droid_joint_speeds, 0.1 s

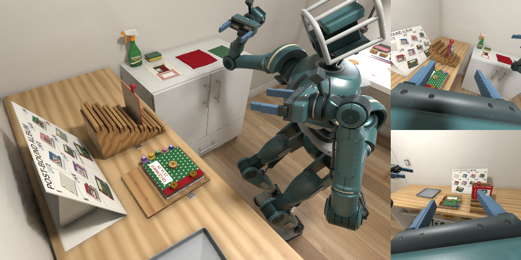R joints 47 56 29 141 -86 86 19, 323 -246 362, 81 57 -10, 58 -80 15, 91. L joints 64 44 -1 119 -87 86 3, 420 191 362, 58 -77 -26, -81 -58 -9, 89. Torso joints 257. Base. Camera 767 667 749, -23 -70 -67, -96 29 2

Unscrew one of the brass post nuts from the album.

[0.68, 0.40, -1.27, -0.26, -0.06, -0.43, 0.45, 0.53, 0.77, -0.31, -1.03, -0.17, -0.48, 0.24, 0.99, 0.56, 0.000, 0.000, 0.000, 0.00]
